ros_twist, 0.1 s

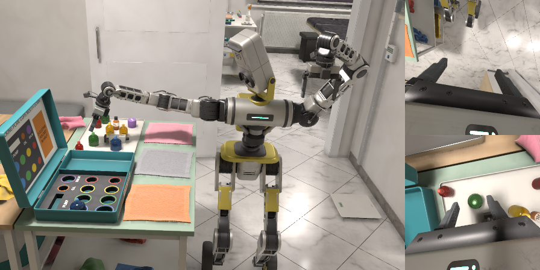R -48 -787 108, 4 -40 -91, -100 -8 -1, 64. L 287 184 441, 0 0 -100, 0 100 0, 110. Base. Camera 1758 -276 955, -90 1 -43, -1 100 5

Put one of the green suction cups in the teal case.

right_twist: {linear: {x: 0.000, y: 0.000, z: -0.007}, angular: {x: 0.00, y: 0.00, z: 0.00}}
right_gripper: {position: 0.064}
left_twist: {linear: {x: 0.000, y: 0.000, z: 0.000}, angular: {x: 0.00, y: 0.00, z: 0.00}}
left_gripper: {position: 0.110}
cmd_vel: {linear: {x: 0.000, y: 0.000}, angular: {z: 0.00}}
